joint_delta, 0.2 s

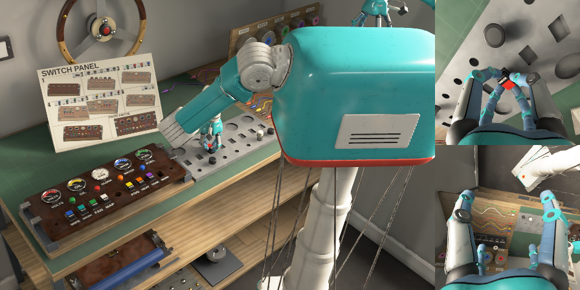R joints 79 47 -46 111 99 -112 -8, 387 -160 474, 0 0 -100, 0 100 0, 126, tips 0 -73 123, 72 0 123, 0 72 123, -72 0 123. L joints 9 41 -31 96 40 -83 -24, 351 347 39, 0 0 -100, -58 81 0, 17, tips 0 14 123, 22 0 123, 0 -16 123, -18 0 123. Torso joints 680. Base. Camera -996 509 1111, 78 -11 -62, -9 -99 6

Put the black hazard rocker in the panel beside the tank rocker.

L500500500499500501500497t500499500i499500500m500503500r500500499 B500500500
